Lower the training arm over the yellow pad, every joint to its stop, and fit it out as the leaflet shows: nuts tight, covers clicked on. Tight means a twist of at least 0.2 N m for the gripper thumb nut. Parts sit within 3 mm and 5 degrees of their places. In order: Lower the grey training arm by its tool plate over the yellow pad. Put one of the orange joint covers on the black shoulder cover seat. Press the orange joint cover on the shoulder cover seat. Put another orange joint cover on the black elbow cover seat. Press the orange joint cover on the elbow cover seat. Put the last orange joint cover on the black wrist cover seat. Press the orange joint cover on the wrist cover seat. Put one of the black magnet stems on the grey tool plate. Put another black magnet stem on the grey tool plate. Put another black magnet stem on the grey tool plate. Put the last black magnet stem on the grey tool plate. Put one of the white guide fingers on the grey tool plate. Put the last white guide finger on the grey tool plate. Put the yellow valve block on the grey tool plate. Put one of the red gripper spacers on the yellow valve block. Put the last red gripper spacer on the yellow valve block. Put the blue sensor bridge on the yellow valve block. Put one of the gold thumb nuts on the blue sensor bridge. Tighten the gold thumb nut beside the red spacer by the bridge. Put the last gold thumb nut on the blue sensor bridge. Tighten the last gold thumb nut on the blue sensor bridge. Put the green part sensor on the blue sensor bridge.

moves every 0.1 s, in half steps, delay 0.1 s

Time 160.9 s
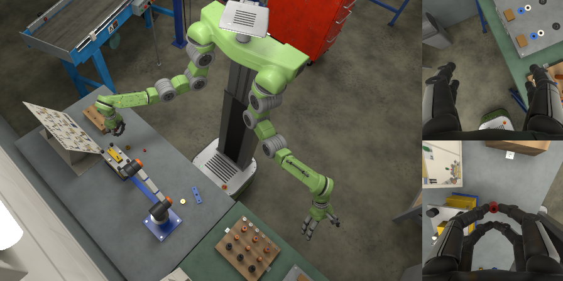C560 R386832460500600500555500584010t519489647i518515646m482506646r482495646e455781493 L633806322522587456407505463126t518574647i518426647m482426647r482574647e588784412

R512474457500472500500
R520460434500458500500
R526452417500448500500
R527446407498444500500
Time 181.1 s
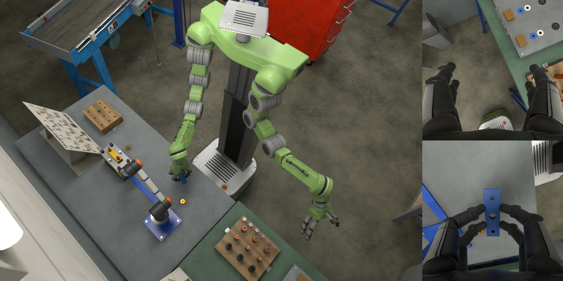C560 R473845403501600499587500549022t519481646i518519646m482519646r482481646e491800477 L633806322522587455407505463126t518574647i518426647m482426647r482574647e588784413

R404452565504490500500
R397452556502488500500
R392452548502488502500
R389454541502490502500
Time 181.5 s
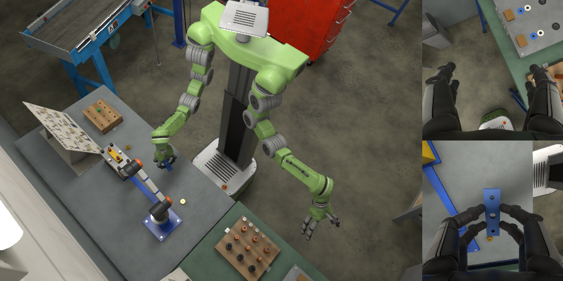C560 R452835416501600498583500556022t519481646i518519646m482519646r482481646e485795484 L633806322522587455407505463126t518574647i518426647m482426647r482574647e588784413

R388452531502490502500
R386452523502490502500e442442479 Le500502500
R385454515500490502500
R384456509500490502500
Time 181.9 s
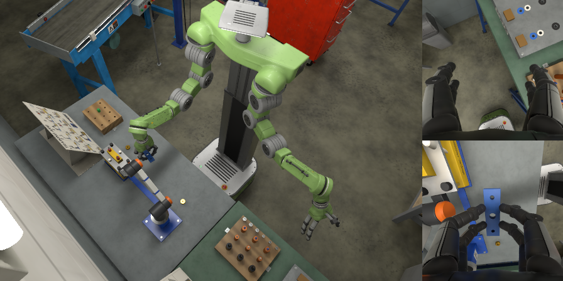C560 R428826423501600500578500562022t519481646i518519646m482519646r482481646e474785481 L633806322522587456407505463126t518574647i518426647m482426647r482574647e588784413

R384456507500488502500
R382456507498488502500
R386464507498490502500
R402482505498492502500
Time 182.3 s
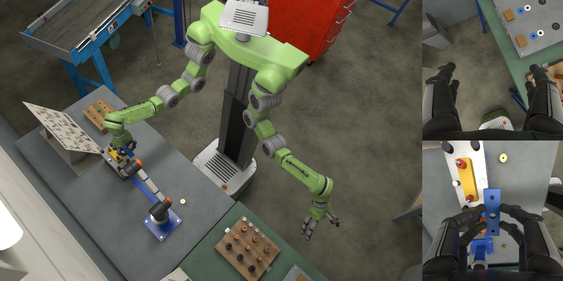C560 R403817424501600500573499569022t519481646i518519646m482519646r482481646e457773475 L633806322523587455407505463126t518574647i518426647m482426647r482574647e588784413

R426502505498494502500
R458522504498496502500
R484532502
R498526502
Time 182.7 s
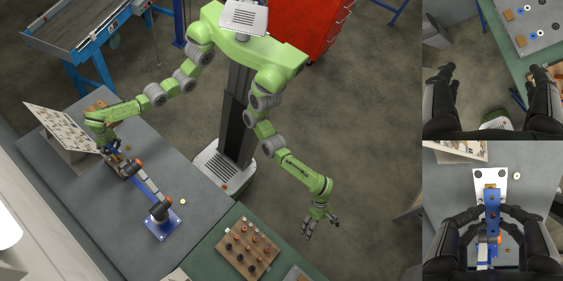C560 R387817425501600500569499572022t519481646i518519646m482519646r482481646e446767472 L633806322523587455407505463126t518574647i518426647m482426647r482574647e588784413

R500512502
R500504502
hold
hold
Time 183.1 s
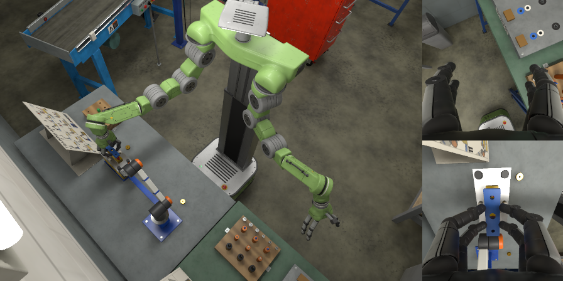C560 R386821425500600500569500572022t519481646i518519646m482519646r482481646e446769472 L633806322523587455407505463126t518574647i518426647m482426647r482574647e588784413

hold
R502498504500498504500
R504500504
R502504504
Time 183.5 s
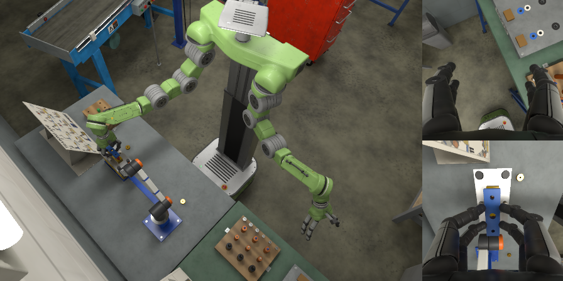C560 R386821425499600500569501573022t519481646i518519646m482519646r482481646e447770472 L633806322523587455407505463126t518574647i518426647m482426647r482574647e588784413

R500506502500500502500
R500510502
R500510504
R500506504
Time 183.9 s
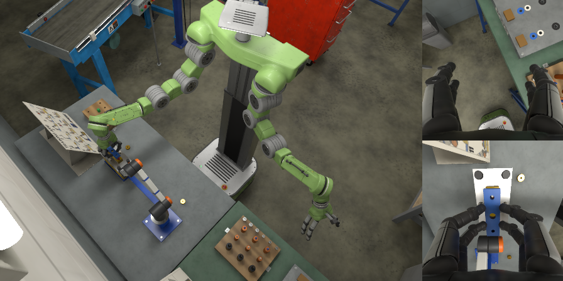C560 R386823425498600500569501573022t519481646i518519646m482519646r482481646e447771472 L633806322523587455407505463126t518574647i518426647m482426647r482574647e588784413

hold
hold
hold
R500506502
R500514502
